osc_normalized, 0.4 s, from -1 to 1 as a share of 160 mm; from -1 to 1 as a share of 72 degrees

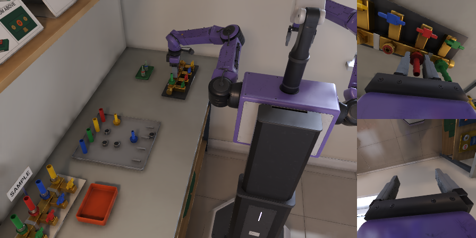R 544 -59 291, 0 0 -100, 0 100 0, 94. L 459 544 74, 0 0 -100, -99 -15 0, 34. Base. Camera -910 156 1046, 71 19 -68, 26 -97 -1

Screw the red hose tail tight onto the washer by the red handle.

[0.000, 0.000, 0.000, 0.000, 0.000, 0.000, -1.00, -0.005, -0.006, -0.001, 0.005, -0.002, -0.662, 0.48, 0.000, 0.000, 0.000]
